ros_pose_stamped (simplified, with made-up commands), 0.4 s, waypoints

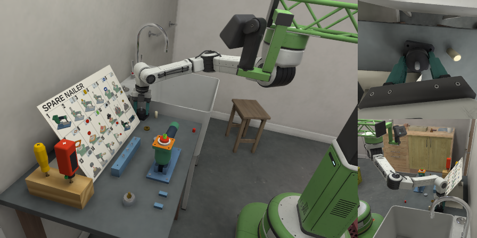R 898 -78 33, 0 0 -100, -95 -30 0, 52. Base. Camera 465 900 657, 19 -83 -52, -95 -29 11
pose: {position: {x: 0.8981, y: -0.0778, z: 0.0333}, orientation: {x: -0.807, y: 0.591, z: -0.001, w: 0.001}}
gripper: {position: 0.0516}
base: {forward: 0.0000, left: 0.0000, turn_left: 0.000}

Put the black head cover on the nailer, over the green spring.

pose: {position: {x: 0.8976, y: -0.0771, z: 0.0408}, orientation: {x: -0.807, y: 0.591, z: -0.002, w: -0.005}}
gripper: {position: 0.0399}
base: {forward: -0.0001, left: -0.0002, turn_left: 0.000}
